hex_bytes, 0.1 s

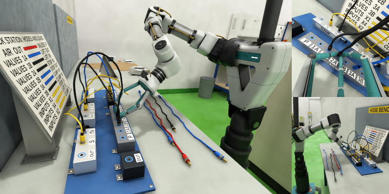R -89 286 561, -67 66 -34, -44 2 90, 10, tips 0 -18 199, 9 5 198, -3 4 197. Base. Camera 354, 2 35 94, 100 -6 0

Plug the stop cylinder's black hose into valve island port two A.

8457E97D77EE6BF7F7F19800800800800800800800800800800800800
